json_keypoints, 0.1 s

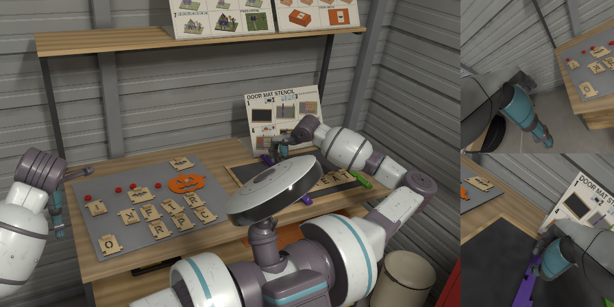R 758 -442 81, 2 3 -100, 100 4 2, 24, tips 22 36 154, 30 80 155, 6 79 155. L 455 476 303, 0 1 -100, -97 -26 0, 119, tips 21 14 152, 30 -130 154, 6 -130 154. Base. Camera -449 439 1021, 75 -40 -53, -44 -90 6
{"right": {"points": [756.2, -445.5, 200.8, 736.4, -442.9, 80.5, 779.9, -441.2, 81.2], "thumb": [21.5, 35.7, 153.7], "index": [29.8, 79.7, 154.7], "middle": [5.8, 79.5, 154.6]}, "left": {"points": [455.2, 474.7, 423.3, 387.9, 458.0, 303.2, 522.2, 493.8, 303.4], "thumb": [21.4, 13.5, 151.9], "index": [29.9, -129.6, 153.6], "middle": [5.8, -130.1, 154.5]}, "base": [0.0, 0.0, 0.000]}

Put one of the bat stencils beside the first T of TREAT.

{"right": {"points": [776.5, -396.1, 200.8, 756.2, -393.9, 80.5, 799.6, -391.9, 81.1], "thumb": [21.4, 35.8, 153.7], "index": [29.7, 79.3, 154.8], "middle": [5.8, 79.6, 154.6]}, "left": {"points": [455.1, 475.0, 423.3, 387.8, 458.1, 303.1, 522.2, 493.9, 303.4]}, "base": [0.0, 0.1, 0.000]}
